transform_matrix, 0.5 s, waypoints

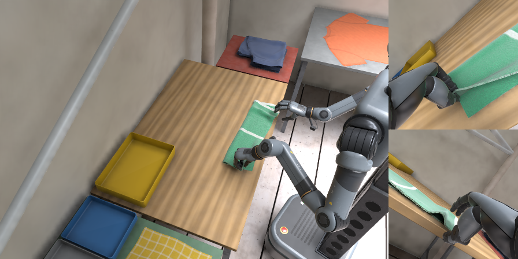R 459 -151 34, 66 17 -73, 71 19 68, 54, tips 17 11 124, 27 82 125, 6 82 124, -16 83 121. L 439 255 36, 0 1 -100, -96 -29 -1, 0, tips 17 -31 124, 24 -48 124, 6 -49 125, -13 -48 121. Base. Camera 77 1040 1234, 42 -51 -75, -77 -64 0
right matrix: -0.255 0.710 0.656 0.459 0.967 0.189 0.171 -0.151 -0.003 0.678 -0.735 0.034; gripper: 0.054; thumb: 0.017 0.011 0.124; index: 0.027 0.082 0.125; middle: 0.006 0.082 0.124; ring: -0.016 0.083 0.121
left matrix: 0.285 -0.958 0.003 0.439 -0.958 -0.285 0.012 0.255 -0.010 -0.006 -1.000 0.036; gripper: 0.000; thumb: 0.017 -0.031 0.124; index: 0.024 -0.048 0.124; middle: 0.006 -0.049 0.125; ring: -0.013 -0.048 0.121
base: 0.000 0.000 0.000

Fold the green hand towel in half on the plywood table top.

right matrix: -0.255 0.669 0.698 0.459 0.967 0.174 0.185 -0.134 0.002 0.722 -0.692 0.044; middle: 0.006 0.081 0.124; ring: -0.016 0.082 0.121
left thumb: 0.020 -0.061 0.112; index: 0.023 -0.033 0.117; middle: 0.006 -0.040 0.120
